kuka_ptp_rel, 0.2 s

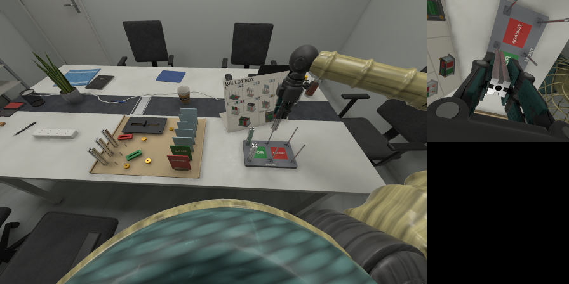R joints 131 80 54 121 -82 -91 -34, 568 -455 250, -2 0 -100, -96 29 2, 21. Torso joints 617. Base. Head -15 51. Camera 124 -21 710, 61 -16 -78, -26 -97 0

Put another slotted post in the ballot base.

PTP_REL {A1 -0.47, A2 0.01, A3 -0.59, A4 0.01, A5 -0.58, A6 0.84, A7 0.18}
GRIP(0.0)
